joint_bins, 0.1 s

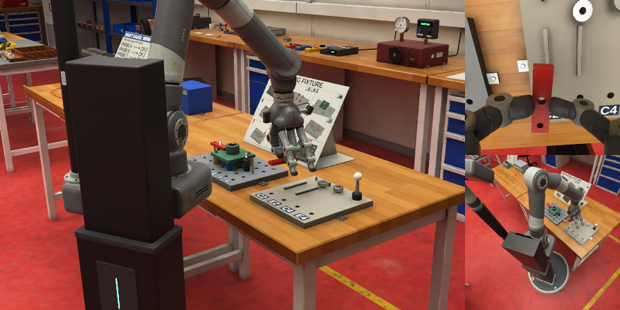R joints -2 13 -32 126 -3 50 78, 422 -191 112, 0 0 -100, -62 -78 0, 14, tips 0 -20 159, 30 107 170, 0 17 161, -30 107 170. Torso joints 733. Base. Camera -1105 -778 674, 85 42 -32, 44 -90 -3

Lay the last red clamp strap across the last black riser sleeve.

127 128 136 126 125 129 105 1 128 129 127 128 127 129 128 128 128 128 127 129 128 128 128 128
